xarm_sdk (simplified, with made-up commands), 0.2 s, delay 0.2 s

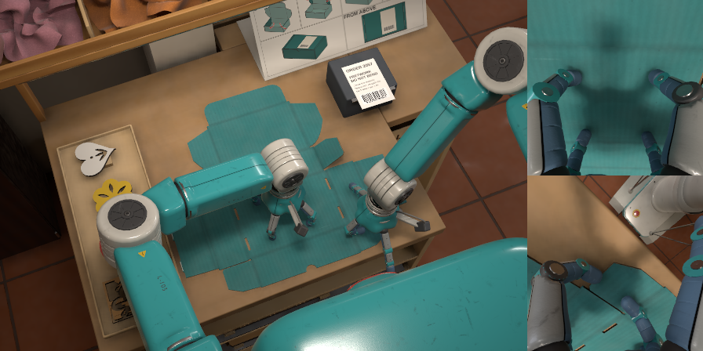R 320 -105 1, 0 3 -100, 1 100 3, 33, tips 0 -28 112, 96 0 108, 0 19 110, -96 0 108. L 410 50 14, 1 -1 -100, -73 68 -1, 97, tips 0 57 123, 56 0 123, 0 -54 123, -59 0 123. Base. Camera -56 225 1168, 43 -13 -89, -33 -94 -2
right.set_servo_cartesian([320.0, -105.0, 0.9, 178.2, 0.2, 179.7])
right.set_gripper_position(223)
right.move_thumb(0.0, -27.5, 112.0)
right.move_index(96.3, 0.0, 108.2)
right.move_middle(0.0, 19.0, 110.4)
right.move_ring(-96.4, 0.0, 108.4)
left.set_servo_cartesian([409.6, 49.8, 14.3, -179.5, 0.0, -133.0])
left.set_gripper_position(653)
left.move_thumb(0.0, 56.6, 123.0)
left.move_index(55.9, 0.0, 122.6)
left.move_middle(0.0, -53.6, 123.0)
left.move_ring(-59.1, 0.0, 122.8)
base.move(0.0, 0.0, 0.0)

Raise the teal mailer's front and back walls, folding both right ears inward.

right.set_servo_cartesian([321.3, -98.4, -1.1, 177.4, 0.0, 179.9])
right.set_gripper_position(139)
right.move_thumb(0.0, -16.4, 111.0)
right.move_index(96.5, 0.0, 108.0)
right.move_middle(0.0, 27.1, 114.4)
right.move_ring(-96.4, 0.0, 108.6)
left.set_servo_cartesian([409.0, 51.8, 0.2, -179.6, -0.5, -133.0])
left.set_gripper_position(676)
left.move_thumb(0.0, 57.4, 123.3)
left.move_index(56.7, 0.0, 123.1)
left.move_middle(0.0, -56.5, 123.3)
left.move_ring(-57.0, 0.0, 123.8)
